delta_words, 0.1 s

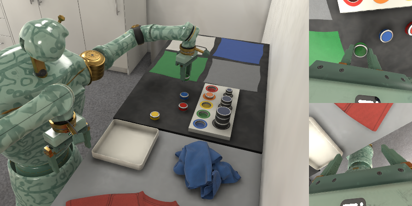R -245 640 578, 0 100 0, -60 0 -80, 110. L 139 706 1122, -1 100 0, -60 0 -80, 37. Base. Camera 1553, 0 61 79, 100 0 0

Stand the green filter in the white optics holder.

R right 0 L right 13 near 45 tipaway 0 close 3 B500500500
